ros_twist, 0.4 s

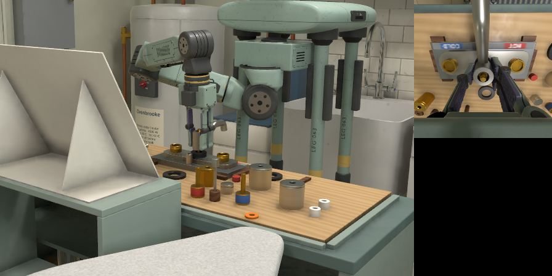R 576 30 82, -7 0 -100, 1 100 0, 32. Camera 1732 893 412, -79 -57 -22, -59 81 2

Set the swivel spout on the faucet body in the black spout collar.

twist: {linear: {x: 0.000, y: 0.000, z: -0.016}, angular: {x: 0.00, y: 0.00, z: 0.00}}
gripper: {position: 0.023}
